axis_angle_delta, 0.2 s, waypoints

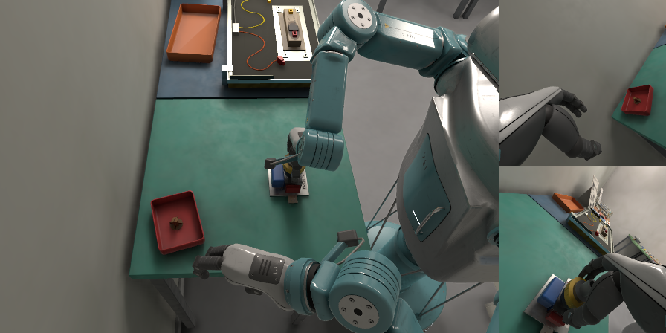R 466 -42 86, 1 0 -100, 0 -100 0, 66, tips 15 6 124, 24 87 125, 6 87 125. L 594 278 228, 34 -3 -94, -91 25 -34, 60, tips 15 -9 124, 24 -84 125, 6 -84 125. Base. Camera 572 425 767, 0 -55 -84, -100 -4 3

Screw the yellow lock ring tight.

right position: -0.1 0.0 0.0; rotation: -0.05 0.16 0.99 3.0; gripper: 6.3; thumb: 0.0 0.2 0.0; index: 0.0 -0.2 0.1; middle: 0.0 -0.2 0.0
left position: 0.0 0.0 0.0; thumb: 0.0 0.0 0.0; index: 0.0 0.0 0.0; middle: 0.0 0.1 0.0
base: 0.0 0.0 0.0
